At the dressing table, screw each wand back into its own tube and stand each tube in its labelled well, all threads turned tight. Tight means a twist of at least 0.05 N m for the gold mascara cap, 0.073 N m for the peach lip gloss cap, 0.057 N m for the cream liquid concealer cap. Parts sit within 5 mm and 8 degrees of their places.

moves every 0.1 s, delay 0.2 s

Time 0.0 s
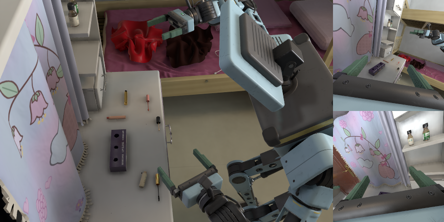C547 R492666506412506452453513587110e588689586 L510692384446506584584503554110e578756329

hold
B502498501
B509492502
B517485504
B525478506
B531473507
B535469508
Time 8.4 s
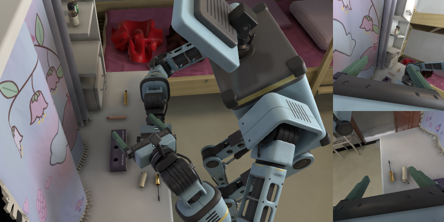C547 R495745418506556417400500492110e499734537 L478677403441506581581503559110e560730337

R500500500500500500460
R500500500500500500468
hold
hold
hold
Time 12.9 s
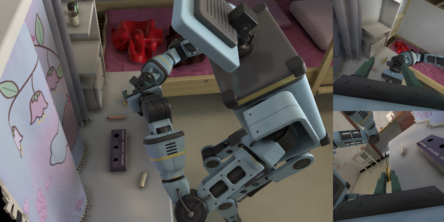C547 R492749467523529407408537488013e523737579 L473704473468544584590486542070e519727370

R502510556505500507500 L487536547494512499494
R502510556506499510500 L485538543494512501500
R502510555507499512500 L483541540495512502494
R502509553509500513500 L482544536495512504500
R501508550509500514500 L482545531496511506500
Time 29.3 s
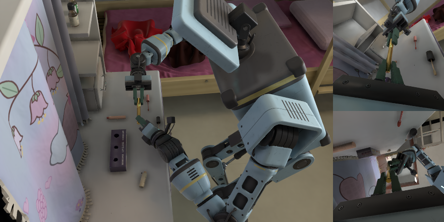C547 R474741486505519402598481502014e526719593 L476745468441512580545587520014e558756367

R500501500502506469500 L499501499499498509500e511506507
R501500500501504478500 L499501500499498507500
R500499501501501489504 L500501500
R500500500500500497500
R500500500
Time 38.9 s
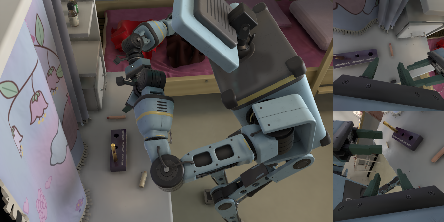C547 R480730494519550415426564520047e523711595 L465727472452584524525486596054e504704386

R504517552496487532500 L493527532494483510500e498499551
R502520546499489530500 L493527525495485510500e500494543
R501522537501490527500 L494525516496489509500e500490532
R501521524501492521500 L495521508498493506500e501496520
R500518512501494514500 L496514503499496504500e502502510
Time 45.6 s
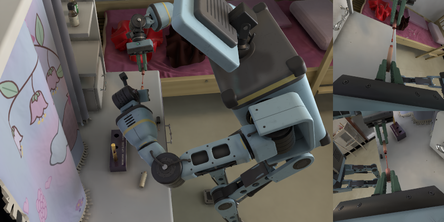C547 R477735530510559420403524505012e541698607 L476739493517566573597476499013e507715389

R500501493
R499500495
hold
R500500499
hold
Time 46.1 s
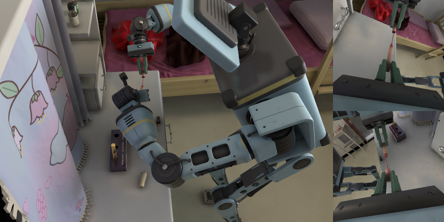C547 R477736527510559420403524505012e540699606 L476739493517566573597476499013e507715389

hold
R500501491
R499501482e493506497
R499501477
R499501477
R499501482
R499501489
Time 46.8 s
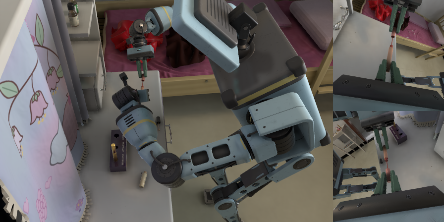C547 R477736519511559420403524505012e536703604 L476739493517566573597476499013e507715389

R500500495
R500500498
hold
hold
hold
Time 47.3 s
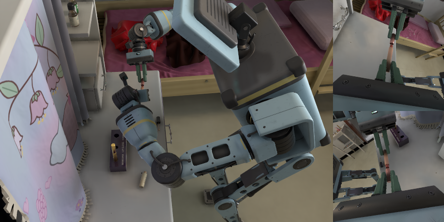C547 R477736515510559420403524505012e534705603 L476739493517566573597476499013e507715389

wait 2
R499500498500497500500
R498500495500494500500
R498500494
R499501496
R501502499
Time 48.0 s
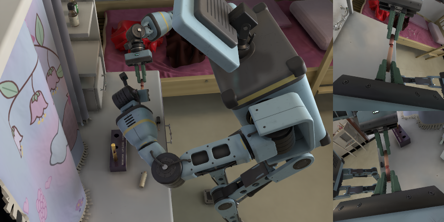C547 R476736513515559421403524500012e531707601 L476739493517566573597476499013e507715389

R502503499
R503503499 L500499501501500500500
R504502499
R504500499500501500500
R504499499
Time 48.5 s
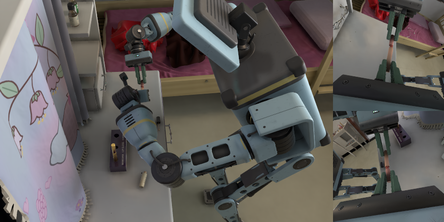C547 R477737513514559420403524501012e532707601 L476739493518567572597476499013e507715389

R503498499
R501497498
R500498498501500499500
R500498499
R500500498500501500500
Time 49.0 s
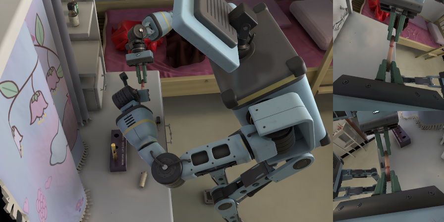C547 R477736513512559421403524503012e532706602 L476739493517566573597476499013e507715389

R499501498
R499502497
R499502497500501500500
hold
hold
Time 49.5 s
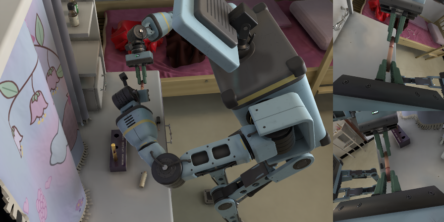C547 R477737512511559420403524504012e532707602 L476739493517566573597476499013e507715389

R500500499500500500516
hold
hold
hold
R500500501500501502500
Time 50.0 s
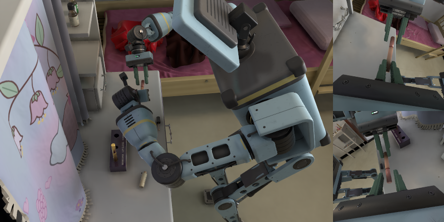C547 R477737511511559420403524504028e532707601 L476739494517566573597476499013e507715389

R500501500496500512500
R501501500491499522500
R501500500489498527500
R501500500488498529500
R500500500488496530500
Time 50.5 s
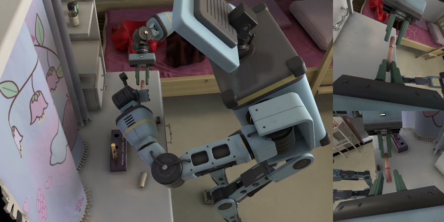C547 R477737512497552414400497502028e539703605 L476739493517566573597476499013e507715389

R500500500488494529500
R499500500489493529500
R499501499489491533500e507521497
R500501498488488537500
R500500498489486537500
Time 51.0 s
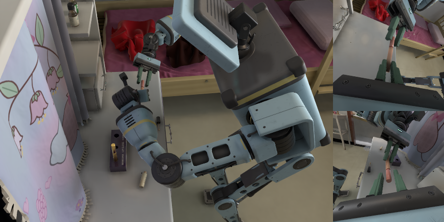C547 R477737511486526404418443497028e546705607 L476739493517566573597476499013e507715389

R500500498491485536500
R500500498495488533500
R500500499499494529481e503530484
R500500500501498519500
R500501500500499508500
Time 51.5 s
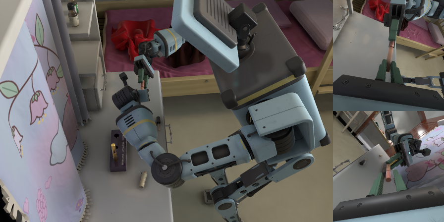C547 R477737511498507400469405494020e548727599 L476739493517566573597476499013e507715389

R500500500
hold
R500500500500501490496e502504498 L500500500500501502500
R500500500500502476500 L500500500500500504500
R500500500499503462500 L500500500500500506500
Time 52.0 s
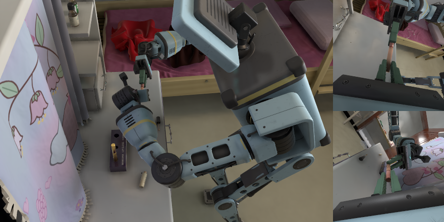C547 R477737511498507400470405494013e548729597 L476739493516566573597477499013e507715389

R500500500499503452500 L500500500500500508500
R500500500499504447500 L500500500500500509500
R500500499499504445500 L500500500501500509500
R500500500499504445500 L500500500501499509500
R501500500499504445500 L500500500500499509500
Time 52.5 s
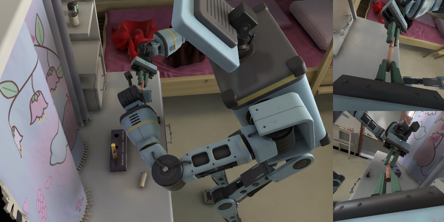C547 R477737511498507400407463500013e545721601 L476739493506568573600492500013e507715386

R501500500499504445500 L500500500500500509500
R500500500499504445500 L500500500500499509500
R500500500499504446500 L500500500500499509500
R500500499499504445500 L499500500500500509500
R500500499499504445500 L499500499500499509500
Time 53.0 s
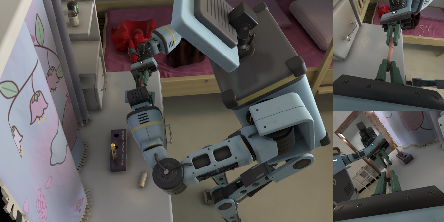C547 R477737511498508400428569507013e542713603 L476739494492568573599511501013e508714383

R501500500499504445500 L500500500500499509500
R501500500499504445500 L500500500500499509500
R500500500499504445500 L499500500500499509500e500498496
R500500500499504445500 L499500500500499509500
R501500500499504445500 L499500500500499509500
